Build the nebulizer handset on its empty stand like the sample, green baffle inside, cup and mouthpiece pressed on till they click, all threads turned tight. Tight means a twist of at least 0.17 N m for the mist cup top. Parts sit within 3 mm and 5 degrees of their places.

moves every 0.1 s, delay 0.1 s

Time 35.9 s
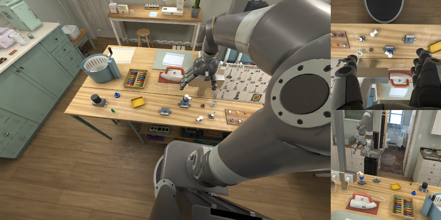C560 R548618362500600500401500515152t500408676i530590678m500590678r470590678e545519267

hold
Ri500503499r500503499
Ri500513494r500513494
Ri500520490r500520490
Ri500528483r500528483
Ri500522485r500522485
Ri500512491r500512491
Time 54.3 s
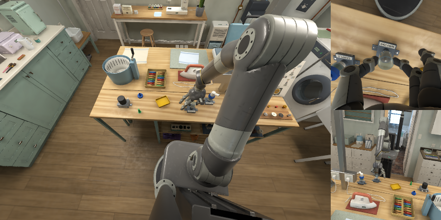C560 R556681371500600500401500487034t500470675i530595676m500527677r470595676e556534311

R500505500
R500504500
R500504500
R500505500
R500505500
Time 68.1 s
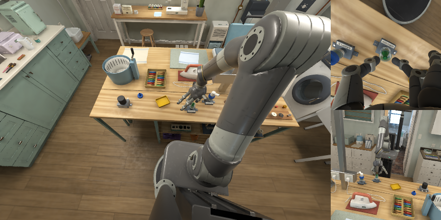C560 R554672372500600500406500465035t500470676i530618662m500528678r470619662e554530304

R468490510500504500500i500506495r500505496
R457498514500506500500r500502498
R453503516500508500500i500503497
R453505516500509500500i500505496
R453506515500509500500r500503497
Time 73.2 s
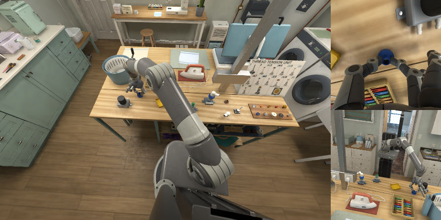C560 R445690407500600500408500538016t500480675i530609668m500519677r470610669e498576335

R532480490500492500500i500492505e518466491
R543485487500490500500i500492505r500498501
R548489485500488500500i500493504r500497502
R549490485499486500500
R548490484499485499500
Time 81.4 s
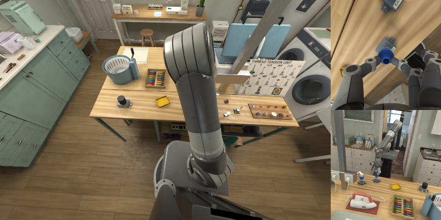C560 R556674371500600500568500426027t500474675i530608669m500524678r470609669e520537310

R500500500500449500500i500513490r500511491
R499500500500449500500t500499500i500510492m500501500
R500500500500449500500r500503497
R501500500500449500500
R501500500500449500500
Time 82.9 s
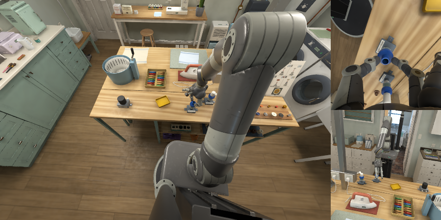C560 R556674371500600500445500584030t500473676i530624657m500525678r470625657e547531306

R500501500500449500500
R501500500500449500500
R500500500500450500500t500504500m500496500
R500500500500459500500t500505500m500495500
R500501500500471500500t500505500
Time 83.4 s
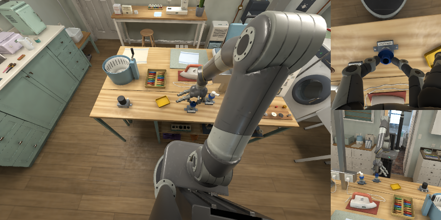C560 R556674371500600500400500503026t500474676i530624657m500524678r470625657e554531306

R500501500500485500500t500505500m500495500
R500501500t500499500m500495500
Rt500506498i500499501m500491497r500499501
Rt500519492i500495505m500472487r500494505
Rt500531485i500493506m500457474r500493506
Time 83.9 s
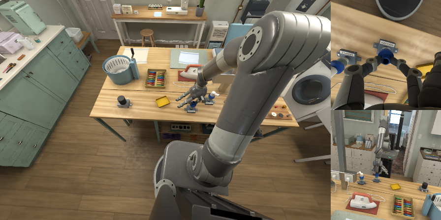C560 R556674371500600500401500484019t500477676i530624657m500519678r470624657e555531306

Rt500534482i500493506m500453470r500492506
R500500500500502500500i500492506m500452470r500492506
R500500500500511500500t500533483i500492506r500492506
R500500500500522500500i500492506r500492505
R500500500500536500500i500492505r500492505
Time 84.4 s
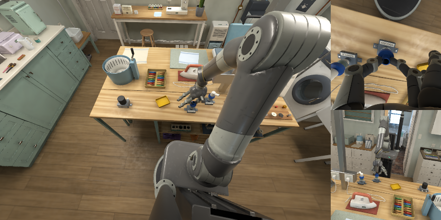C560 R556675371500600500400500496016t500479675i530613667m500518677r470612667e554531306

R499500500500547500500i500492505r500492505
R499500500500551500500r500492505
R500500500500551500500i500494503r500492505
R499500500499552500500r500493504
R499500500499552500500i500495502e482501502
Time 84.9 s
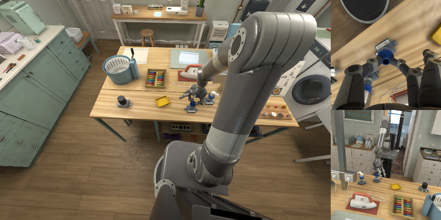C560 R556675371500600500435499576016t500479675i530602673m500518677r470600674e547531307

R499500500500551500500i500495502r500498501
R499500500500551499500i500495502
R500500501500552500500
R499500501500552500500
R499499501500551500500
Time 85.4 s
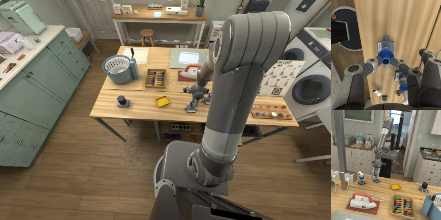C560 R556675371500600500528500596016t500479675i530596676m500518677r470597676e539532308

R500499501500551500500
R500500501500551500500
R500500501500551500500
R500499501500552500500
R500499501500551500500
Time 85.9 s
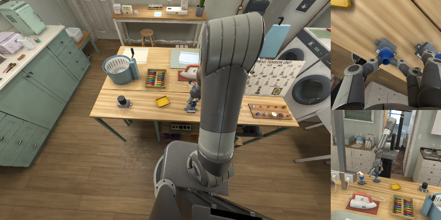C560 R556675371500600500595500530016t500479675i530595676m500518677r470597676e530534309

R500499501500547500500
R500499501500543500500e481507503
R500499501500538500500
R501499501500532500500
R501499501500527500500
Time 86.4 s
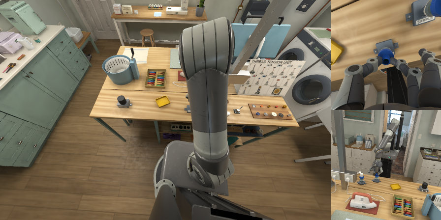C560 R556675371500600500587500450016t500479675i530595676m500519677r470597676e521537310

R501499501500523500500
R501499500501520500500
R501499500501517500500
R501499500500514501500
R500499500500511501500
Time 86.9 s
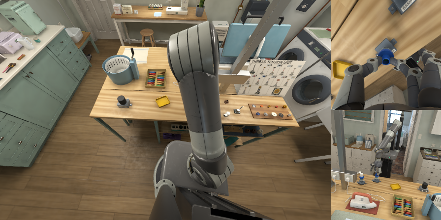C560 R556675371500600501562500422016t500479675i530595676m500519677r470597676e516538311

hold
hold
R499500499500500500500
hold
R499499499
hold
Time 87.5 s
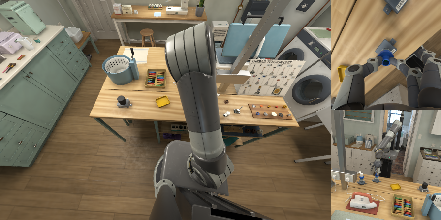C560 R557675372500600501557500418015t500480675i530595676m500519677r470597676e516539311

R500500500
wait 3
Rt500530485m500454471r500499500
R498500499500499500500t500515494m500475489
R497499498500498500500t500499500m500499500r500501500
Rt500498500m500501500r500501500
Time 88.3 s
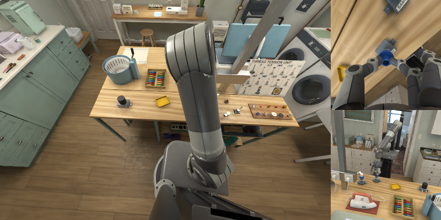C560 R556675372500600501558500419017t500479675i530595676m500520678r470597676e516539311

Rt500498500m500502500
Rt500497500m500503500
Rt500495500i500510495m500504500r500509495
Rt500494500i500519489m500505499r500515491
R500499500t500494501i500520488m500505500r500516490
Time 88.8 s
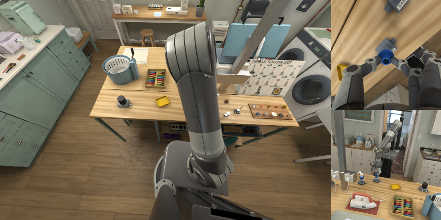C560 R556675371500600500558500419028t500473675i530604671m500525678r470605672e516538311

R500493500t500492500i500518488m500508500r500514490
R502486500i500511492r500513490
R507480499t500495500i500507494r500510492
R515479497i500503497
R531489494i500505496r500503497
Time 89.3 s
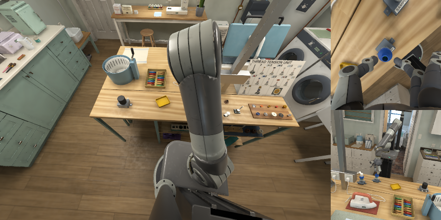C560 R559667371500600501558501419044t500466676i530620661m500533678r470623659e518535306

R545501492499501500500i500503497
R551508491i500504496
R551510491500501500500i500502498
R550510491500501500500
R551509491500501500500
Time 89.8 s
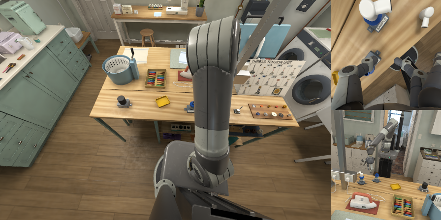C560 R586670366500600500557500418044t500465676i530625657m500533678r470624657e531537315

R551510492500502500500
R550510491
R549510491
R549509491501501499500
R545510492
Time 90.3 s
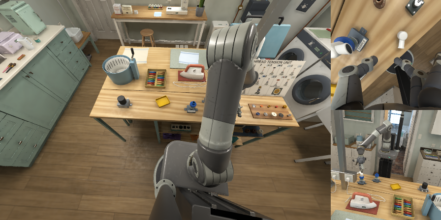C560 R613676361499600500555500417044t500465676i530625656m500533678r470624657e547544324

R540511493500501499500
R531513495
R521514497
R511512498
R505509499
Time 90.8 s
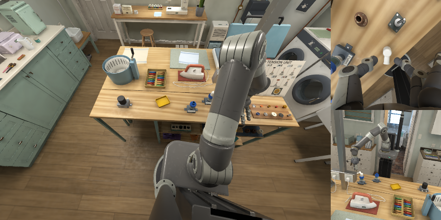C560 R628683359500600500555500416044t500465676i530625656m500533678r470624657e558551330

R501505499501501500500
R500502499
hold
R500500500
hold
hold
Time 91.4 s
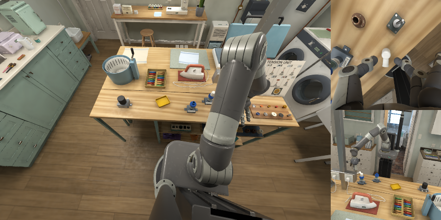C560 R629684359500600500554501416044t500465676i530625656m500533678r470624657e559551330

R500506500
R500513500
R500517500
R500517500
R500515500
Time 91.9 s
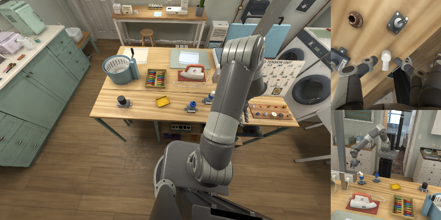C560 R629691359500600500554501416044t500465676i530625656m500533678r470624657e561555333

R500513499t500504500m500496500
R500508500m500495500
R500504500t500504500
Rt500504500m500495500
Rt500504500m500495500
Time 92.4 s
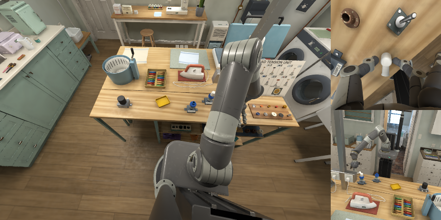C560 R629695359500600500554501416035t500470676i530625656m500528678r470624657e563557334

R500500499t500504500
Rt500504500m500495500
Rt500504500m500495500
Rt500504499i500499501m500493498
Rt500513495i500494506m500479491r500495505
Rt500523491i500493506m500466484r500493506
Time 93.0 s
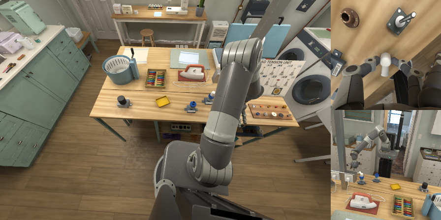C560 R629695358500600500554501416026t500473676i530625657m500523678r470624657e563557334

R500499500t500526489i500493506m500462480r500493506
R500494500t500527489i500492506m500461480r500492506
R499487500499499500500t500527488i500492506m500460479r500492506
R494479498499496500500t500527488i500492506m500459478r500492506
R488473497500492500500t500528488i500492505m500458478r500492505
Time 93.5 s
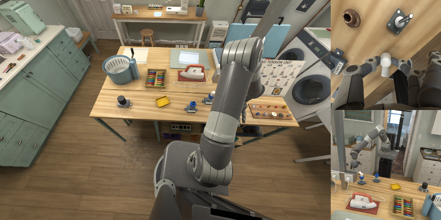C560 R628691358500600500555500417023t500475675i530613667m500522677r470613666e560553332

R476471492500484500500i500492505r500492505
R465473489500476500500i500493504r500493504
R457477490500471500500i500493504m500458477r500493504
R454481492499468500500
R454485496499466500500i500496502r500495502
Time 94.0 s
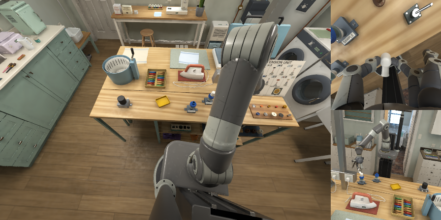C560 R611677354501600501584500445023t500476675i530602673m500522677r470602673e550537316

R455486499499464501500
R455486503499464501500i500497501r500497501
R456486506499465501500r500496502
R456486510500465501500i500497501
R457486513500464500500
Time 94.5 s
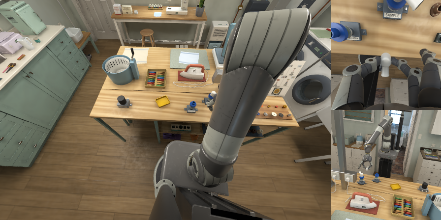C560 R586669355500600500600500510023t500476675i530597675m500522677r470596676e544528300

R457486517499466500500
R457486521499468501500
R461488523500473501500
R467491522500478501500
R474497519500484501500
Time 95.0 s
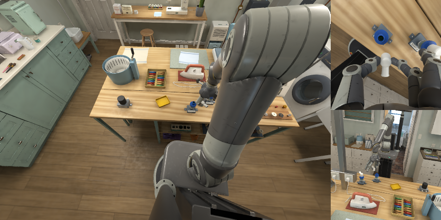C560 R564662365500600500577500564023t500476675i530596676m500522677r470594677e539526296

R481503516500490500500
R488506510500495500500
R494507504
R498505501
R500503501
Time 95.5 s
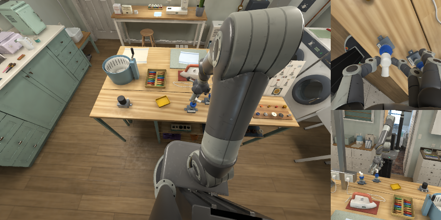C560 R556664371500600500567500574023t500476675i530596676m500522677r470594677e537528301

hold
hold
hold
hold
R500502500
R500504500
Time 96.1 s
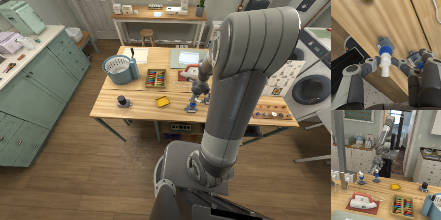C560 R556664372500600500567500574023t500476675i530596676m500522677r470594677e537529301

R500506500
R500506500
R500505500
R500505500
R500505500
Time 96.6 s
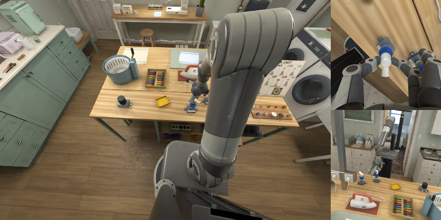C560 R556667372500600500567500574023t500476675i530596676m500522677r470594677e537530303

R500506500
R500507500
R500508500
R501509500
R501509499
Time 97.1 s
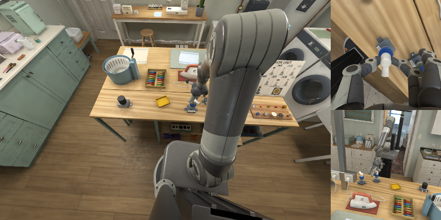C560 R556669372500600500567500574023t500476675i530596676m500522677r470594677e537530305

R500511500
R500513500
R501514500
R501515500
R501512499
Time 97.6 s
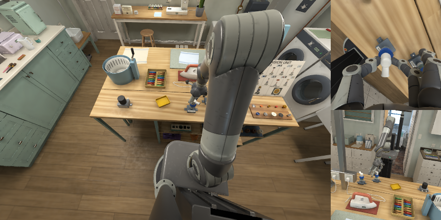C560 R556671372500600500567500574023t500476674i530596676m500522677r470594677e537531307

hold
hold
R501509500
R501505500
R501502500
R501499500
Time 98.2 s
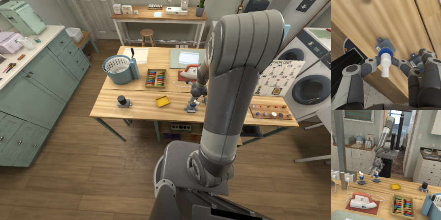C560 R556671372500600500567500574023t500476675i530596676m500522677r470594677e537531306

R501498499
hold
hold
R500500500t500515495m500477491
R500501500t500500499m500499500
Rt500498500m500501500
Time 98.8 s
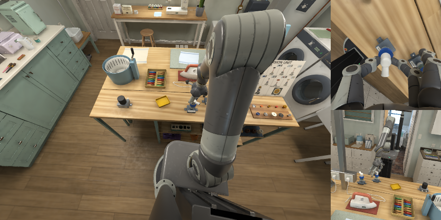C560 R556671372500600500567500574026t500474675i530596676m500523677r470594677e537531305

Rt500497500m500502500
Rt500497500m500503500
Rt500495500i500508496m500506500r500509496
Rt500495500i500517491m500506500r500517491
R500497500t500492501i500517490m500508501r500522486
R500491500t500489501i500516489m500512501r500519487
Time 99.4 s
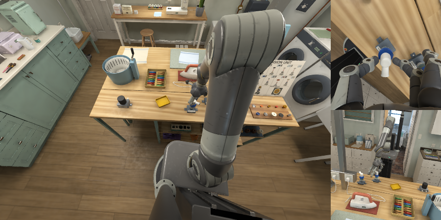C560 R556670371500600500567500574040t500467675i530610669m500530678r470609669e537530305

R500483500i500513490r500513490
R501475500t500493500i500510492r500508493
R501468500i500506495
R500463500i500503497r500505496
R500463500i500502498r500505496
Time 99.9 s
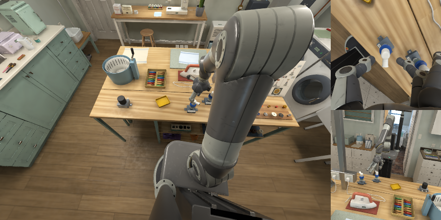C560 R556656372500600501567500574059t500458676i530623658m500540678r470619662e538526295

R500469500
R501477500r500504497
R501485500
R500491500
R500495500
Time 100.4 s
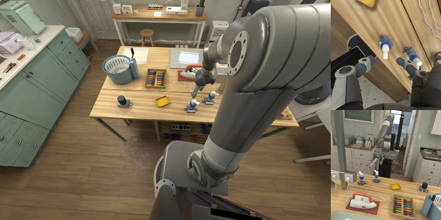C560 R556644371500600500567500574060t500457676i530624657m500540678r470624658e540523288

R500498501
hold
hold
hold
hold
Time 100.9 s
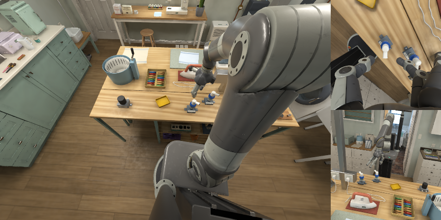C560 R556643372500600500567500574060t500457676i530624657m500540678r470624658e540523288

hold
hold
hold
hold
hold
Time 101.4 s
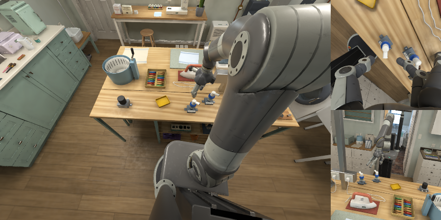C560 R556643372500600500567500574060t500457676i530624657m500540678r470624658e540523288

done
